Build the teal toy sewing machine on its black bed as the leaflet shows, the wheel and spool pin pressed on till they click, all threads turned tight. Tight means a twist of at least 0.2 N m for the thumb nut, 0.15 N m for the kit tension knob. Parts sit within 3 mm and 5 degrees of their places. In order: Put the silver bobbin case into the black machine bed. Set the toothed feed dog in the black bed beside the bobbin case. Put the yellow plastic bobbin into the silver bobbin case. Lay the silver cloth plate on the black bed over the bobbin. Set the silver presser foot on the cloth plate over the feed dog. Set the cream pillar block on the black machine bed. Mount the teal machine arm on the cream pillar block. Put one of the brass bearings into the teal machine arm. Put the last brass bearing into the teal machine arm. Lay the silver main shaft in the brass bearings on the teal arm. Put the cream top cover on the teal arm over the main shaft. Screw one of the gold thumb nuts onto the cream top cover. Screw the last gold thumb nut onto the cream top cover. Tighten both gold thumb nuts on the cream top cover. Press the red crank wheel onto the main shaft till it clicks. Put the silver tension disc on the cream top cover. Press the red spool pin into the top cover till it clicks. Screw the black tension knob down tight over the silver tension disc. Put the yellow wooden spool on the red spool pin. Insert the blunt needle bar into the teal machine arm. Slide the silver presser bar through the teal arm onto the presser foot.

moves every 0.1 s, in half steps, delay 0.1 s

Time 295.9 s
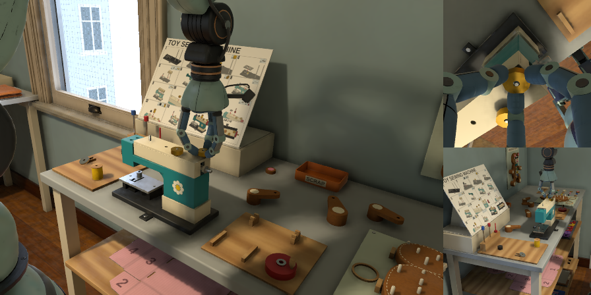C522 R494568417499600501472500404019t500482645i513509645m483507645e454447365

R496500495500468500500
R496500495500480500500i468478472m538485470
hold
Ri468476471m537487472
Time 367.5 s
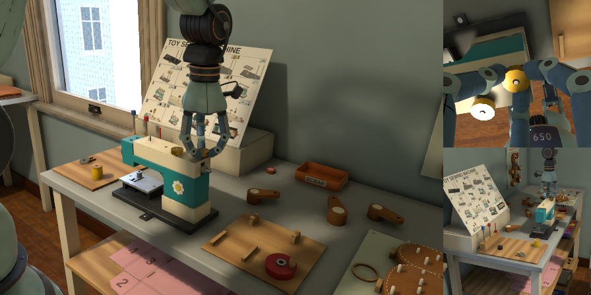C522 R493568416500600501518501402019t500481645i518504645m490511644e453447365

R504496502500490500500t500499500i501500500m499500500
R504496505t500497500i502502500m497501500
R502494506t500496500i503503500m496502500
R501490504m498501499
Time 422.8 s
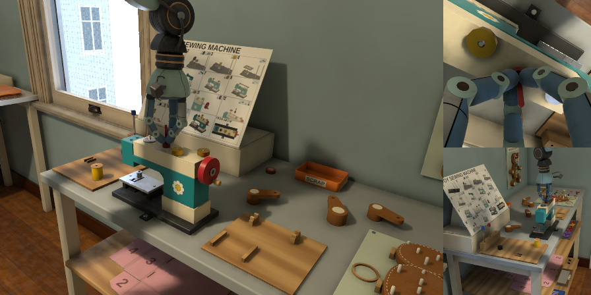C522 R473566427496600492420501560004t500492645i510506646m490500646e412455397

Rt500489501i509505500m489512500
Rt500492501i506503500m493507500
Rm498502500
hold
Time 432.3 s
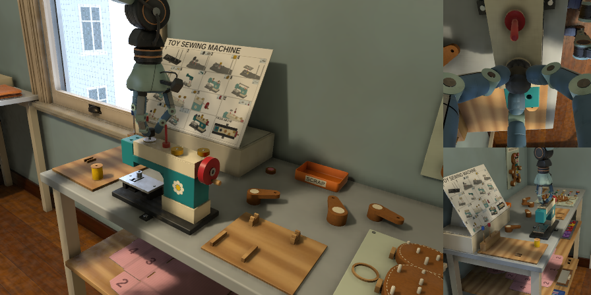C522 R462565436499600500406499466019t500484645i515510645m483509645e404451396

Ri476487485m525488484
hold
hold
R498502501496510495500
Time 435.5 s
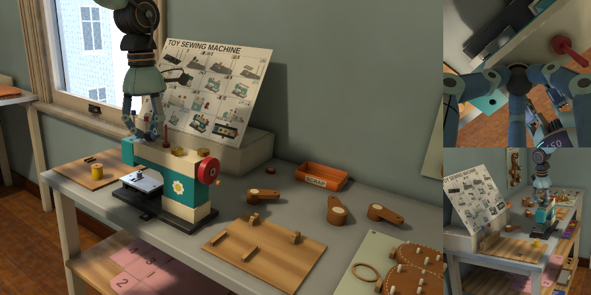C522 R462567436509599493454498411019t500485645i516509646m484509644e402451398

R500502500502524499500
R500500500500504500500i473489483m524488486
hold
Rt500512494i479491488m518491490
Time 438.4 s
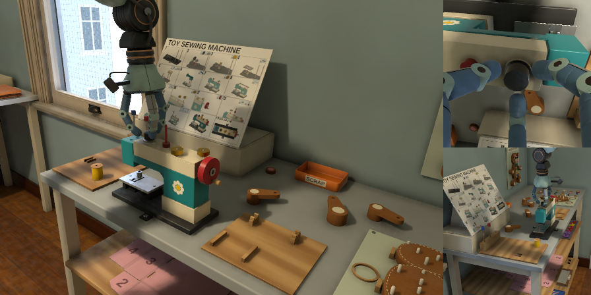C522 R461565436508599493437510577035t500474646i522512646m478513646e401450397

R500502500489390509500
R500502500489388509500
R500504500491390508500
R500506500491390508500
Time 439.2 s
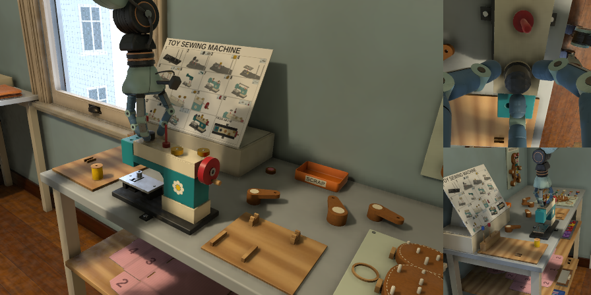C522 R461567436509599493414504449035t500474646i522512646m478513646e402451398

hold
Rt500505500i496498500m504497500
hold
R499498498t500505500
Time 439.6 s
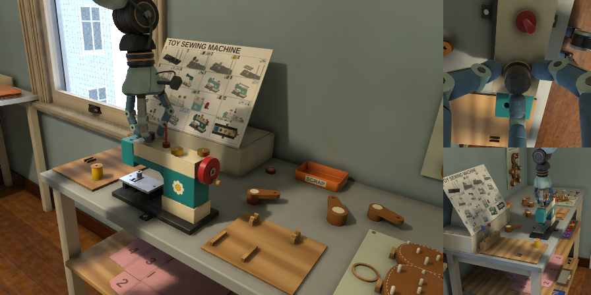C522 R461567436509599493414504449031t500477646i520512646m480512647e402451398

Rt500504500i496498500m504498500
R500500500500502500500t500503499i496498499m504498499
R500500500500506500500t500510495i487493493m513493493
R500500500502518499500t500518491i479488487m521488487
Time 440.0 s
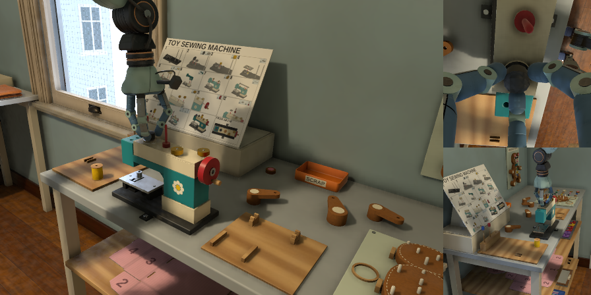C522 R461566436509599493414504450023t500480646i517510646m484509646e402451398

R500500500505554496500i479487486m520488487
R500498500508588494500t500513494i484490491m514491492
R500496500509606492500
R499496498509608492500t500515492i482489489m516490490
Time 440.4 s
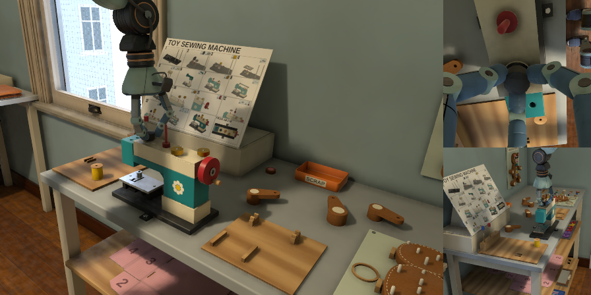C522 R461567436508599493401509505019t500481646i516509645m486508645e402451398

R499498498511610491500t500517491i480488488m519489488
R499498498511610491500t500519490i478487486m521487486
R499496498510608494500
R499496498510610494500i479487486m521486485
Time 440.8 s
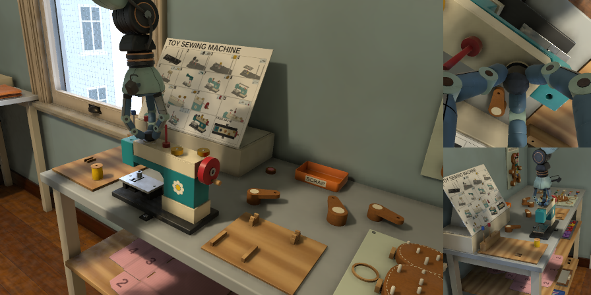C522 R461567436509599493429511569019t500481646i514509645m486509645e402451398

R499496498509610492500
R497496500511610491500
R499496498511612491500
R499496498509610492500i481487488
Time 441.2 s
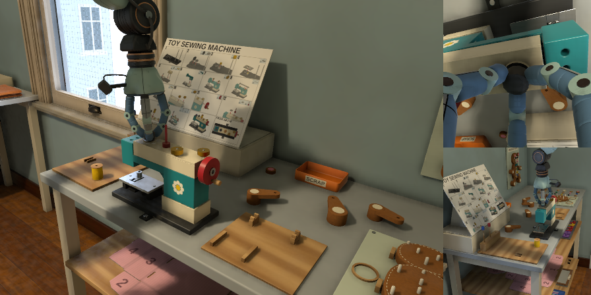C522 R461567436509599493503507600019t500481646i514508644m485509646e402451398

R499496498509610492500
R497496500511610491500
R496496498511608491500
R496496498511612491500m522485484
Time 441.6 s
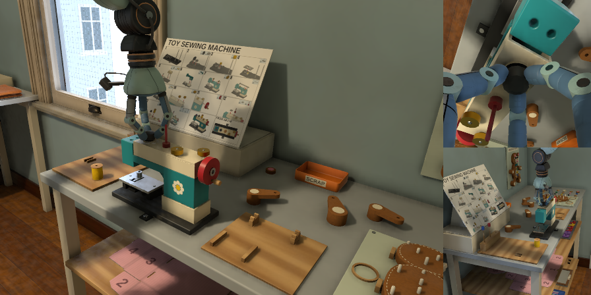C522 R461567436508599493581497558018t500482645i514508644m485509646e402451398

R497496500509612492500
R497496500509608492500i480488487m522483483
R497496500511608491500
R496496501511612491500
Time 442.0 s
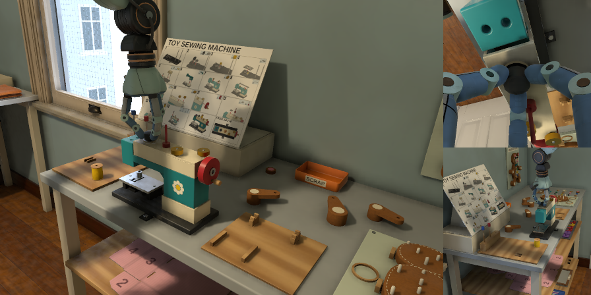C522 R461567436508599493599491490018t500483645i515509645m486510646e402451398

R496494501509612492500
R498494501509608492500i478487486
R498496501511608491500
R497496500511610491500
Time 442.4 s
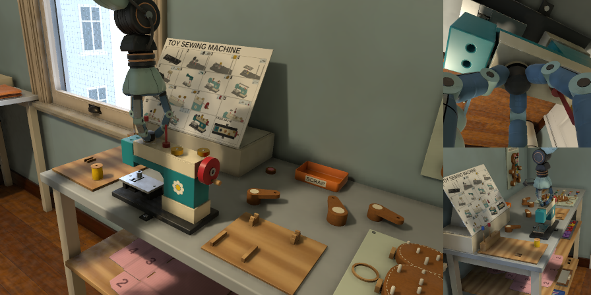C522 R461567436508599493560490420018t500483645i515509645m486510646e402451398

R497496500509612492500
R498496501509610492500
R497496503509610492500
R498494501509604492500
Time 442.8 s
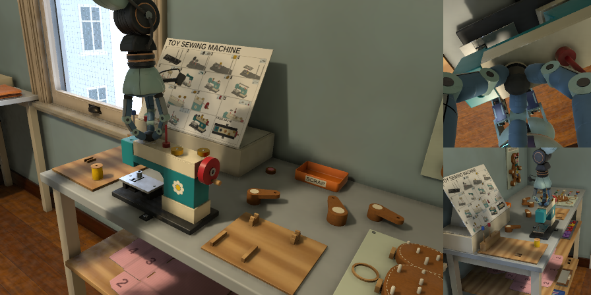C522 R461567436508599493471496405019t500482645i516508645m486509645e402451398

R498494501506564495500i477489486m520483484
hold
hold
R498496501500500500500
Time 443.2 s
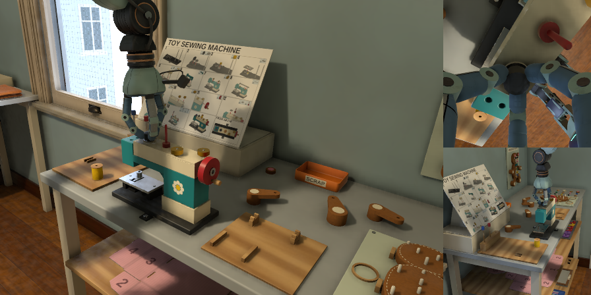C522 R461567435508599493445499417019t500482646i516508645m486509645e402451398

hold
Rt500514493i482492490m516488489
R498494501500498500500t500505498i494497497m506495497
R498494501500488500500t500499500i501500500m499500500
R498494501496450501500t500497500i503501500m497501500
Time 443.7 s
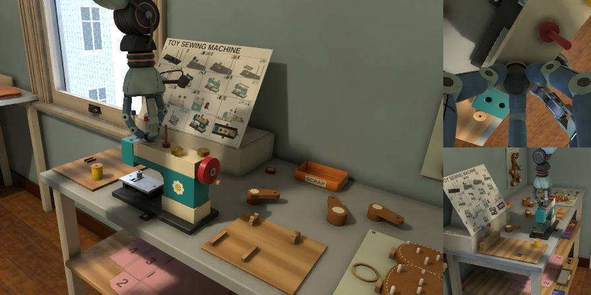C522 R461567436508599493448498415021t500481646i517509646m485509645e402451398

R498492501491412505500t500496500i504502500m496502500
R500492500491394508500
R501494502489388509500
R500498500489388509500t500498500i501501500m498502500
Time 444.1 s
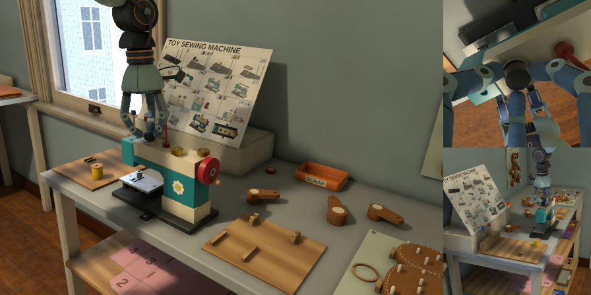C522 R461565436509599493518491402029t500477646i520511646m481511645e401450397

R500500500491390508500i501502500m497502500
R500500500491390508500i502502501m497502501
R500500500491388508500t500499501
R500500500489390509500
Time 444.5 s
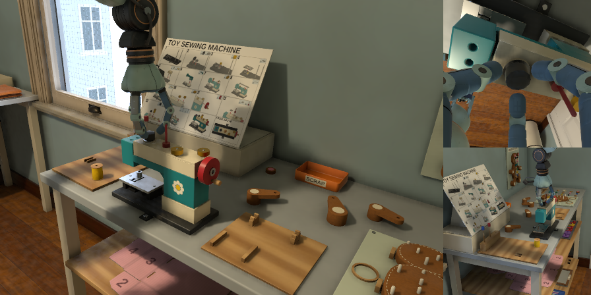C522 R461565436509599493584489447034t500475646i522513646m479513646e401450397

R500500500488390508500t500499500
R500500500491392508500m499500500
R500500500491388508500
R502500499491388508500
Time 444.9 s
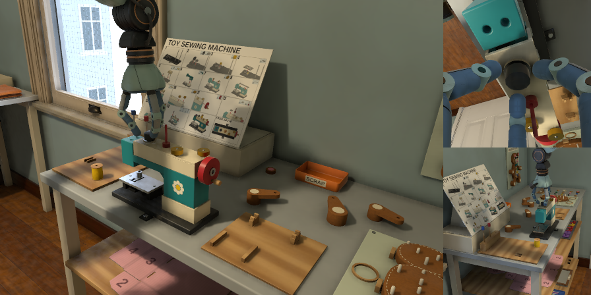C522 R461565436509599493596494528036t500474646i522513647m478513646e401450397

R500500500491392508500
R500500500489392509500
R500500500488390508500
R500500500490388506500
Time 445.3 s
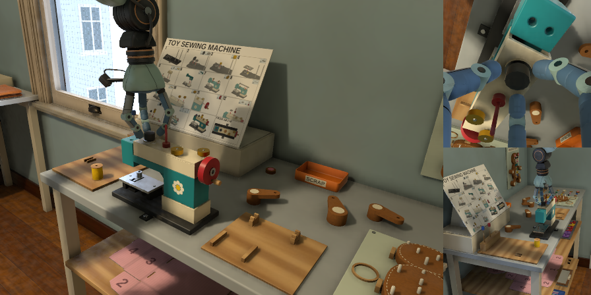C522 R461565436508599493546503589036t500474646i522513647m478513646e401450397

R500500500491388508500
R500500500491392508500
R500500500489390509500
R500500500490392506500
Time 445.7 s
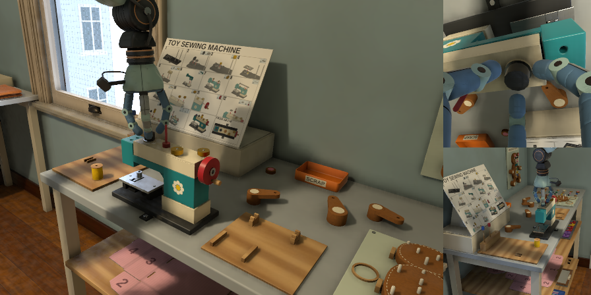C522 R461565436508599493465509593036t500474646i522513647m477513646e401450397

R500500500490390506500
R500498500491390508500
R500500500489390509500
R500502500488388508500
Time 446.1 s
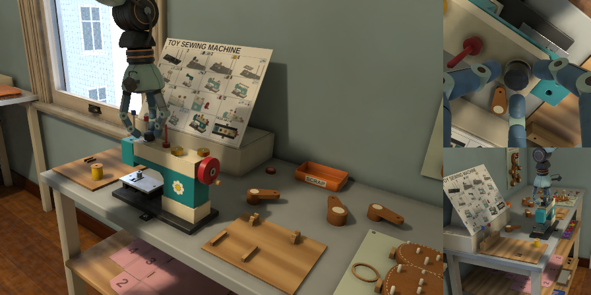C522 R461565436508599493408510538036t500474646i522513647m477513646e401450397

R498506501490388506500
R500506500491388508500
R500506500491398508500
R500502500494434505500
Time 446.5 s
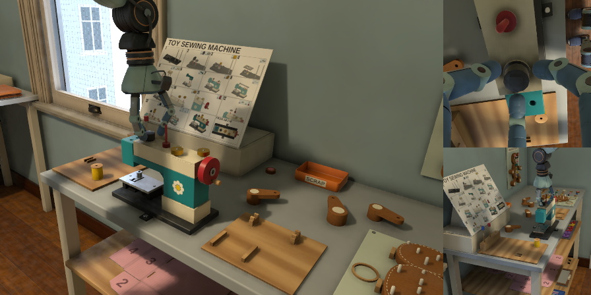C522 R461566436509599493409505459036t500474646i522513647m477513646e401451398

hold
R500500500500496500500
hold
hold
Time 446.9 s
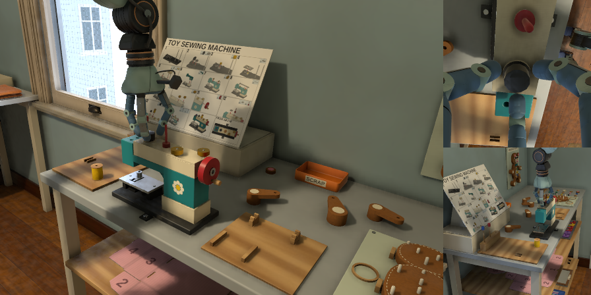C522 R461566436509599493414504449036t500474646i522513647m477513646e401451398

R502500499t500505500i495497500m504498500
hold
Ri495497500m504498500
R500500500500502500500t500504500i496498500m504498500
R500500500500506500500t500502500i497499499m502499500
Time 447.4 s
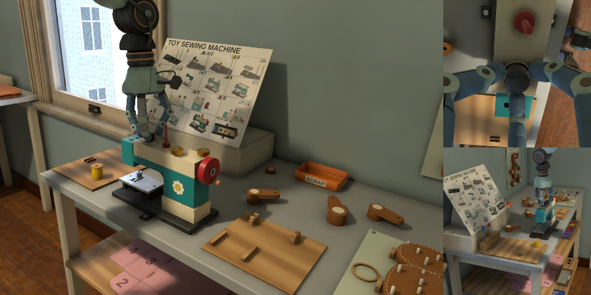C522 R461566436509599493414504449026t500479646i518510647m481511646e402451397

R500500500502518499500t500509496i488493494m511493495
R500502500505554496500t500512494i484491491m514492492
R500500500508588494500t500510496i487493493m511493494
R500498500509606492500t500511495i485492492m513492493
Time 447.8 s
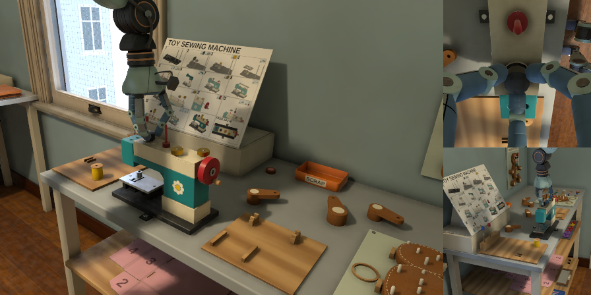C522 R461567436508599493403507476020t500481646i516509646m485509645e402451398

R500498500509608492500t500513494i482490490m515491491
R500498500511610491500t500515492i480489488m518489489
R500498500511612491500t500517491i478488486m520488487
R500498500512610492500t500519490i476487484m522487485
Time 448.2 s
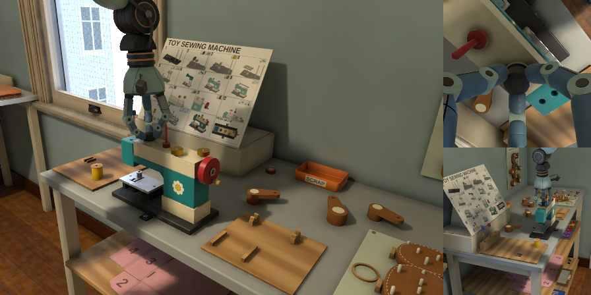C522 R461567436509599493416511554019t500482646i515508645m485509645e402451398

R500498500512610492500
R500496500509610492500
R501498502509610492500m523486484
R500498500511608491500
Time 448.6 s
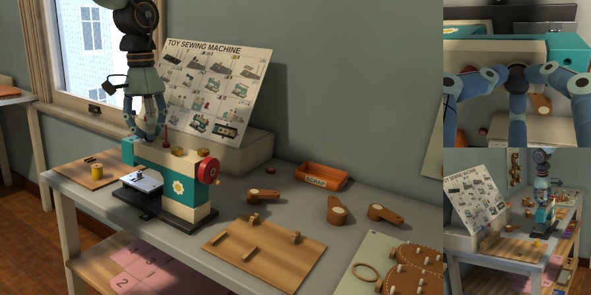C522 R461567436508599493484509598019t500482645i515507645m485510645e402451398

R500498500511608491500
R500498500509610492500
R500498500509608492500i476489485m522485484
R500498500511612491500
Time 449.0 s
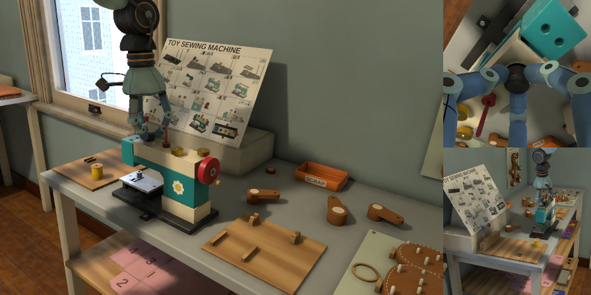C522 R461567436508599492560501580019t500482645i515507645m485510646e402451398

R500498500511612491500
R500496500511608491500
R499496498511610491500
R499496498511608491500i476490486
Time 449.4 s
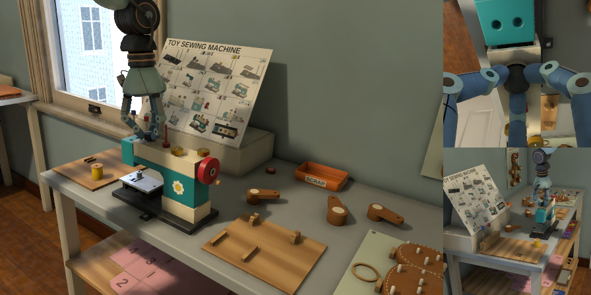C522 R461567436508599493599492510019t500483645i515507645m485510646e402451398

R499496498509610492500
R499496498509612492500
R499496498509608492500i475490485m522484484
R499496498511610491500
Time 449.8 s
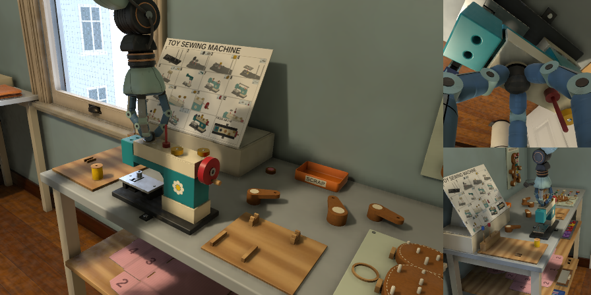C522 R461567436508599493567490426019t500483645i515508646m485510645e402451398

R499496498509610492500
R499496498509610492500
R497496500509608492500
R497496500509610492500
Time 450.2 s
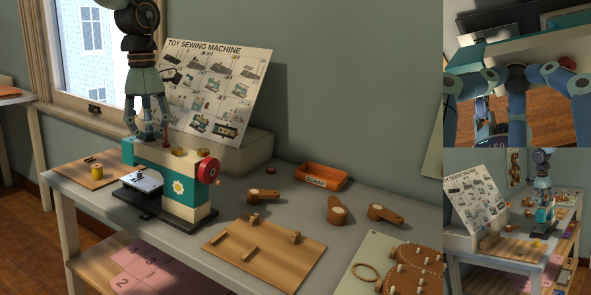C522 R462567436508599493502493400019t500483645i515508646m485509645e402451398

R497496500509604492500
R497496500506564495500
hold
R498496501500504500500
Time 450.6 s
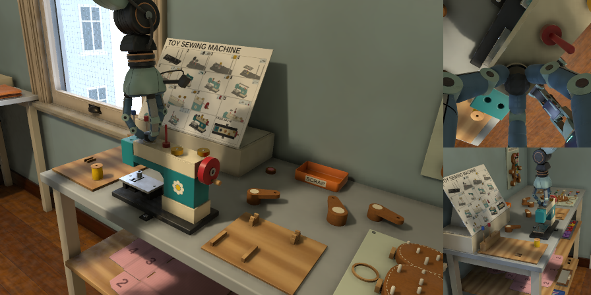C522 R461567436508599494445499416019t500483645i515509646m485509645e402451398

hold
hold
R497496500499496498500t500513493i480492489m517488489
R497496500497488500500t500505498i493497497m506496497
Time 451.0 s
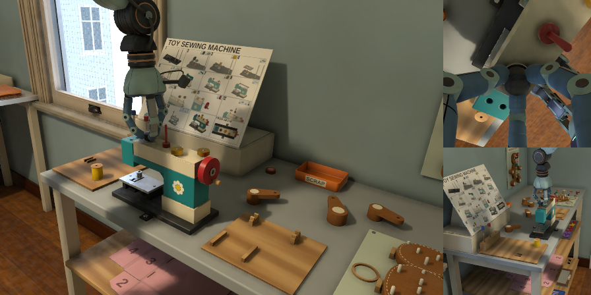C522 R462567436508599493445499417019t500483645i515509646m485509645e402451398

R498494501495452504500t500499500i501500500m499501500
R498492501492412506500t500497500i503501500m498502500
R498490501491394508500t500496500i504502500m497503500
R500492500489388509500
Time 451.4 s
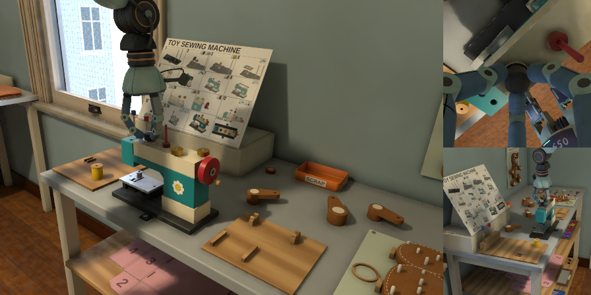C522 R461566436509599493486494401025t500480646i518510646m482511646e401450397

R500496500489388509500i503502500m498501500
R500500500491390508500t500498501i503502500m498501501
R500500500491392508500t500497501m498501501
R500500500491392508500m498501501
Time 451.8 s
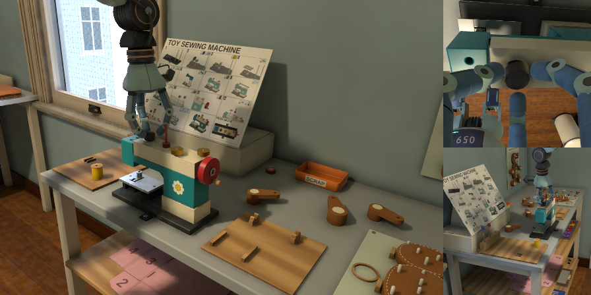C522 R461565436508599493563489423032t500477646i521512646m480512646e401450397

R500500500491390508500m498500500
R500500500491388508500t500499500
R500500500490390506500m499500500
R500500500490390506500
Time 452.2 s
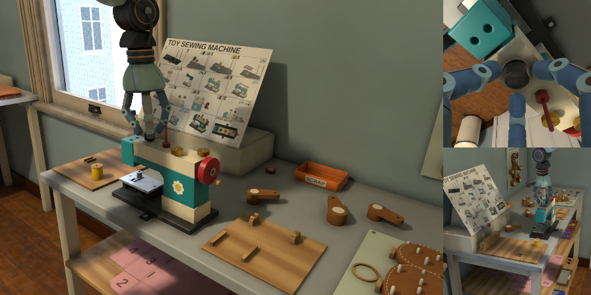C522 R461565436508599493600491495035t500475647i522513647m478513646e401450397

R500500500489392509500
R502500499489390509500
R500500500491392508500
R500500500491390508500
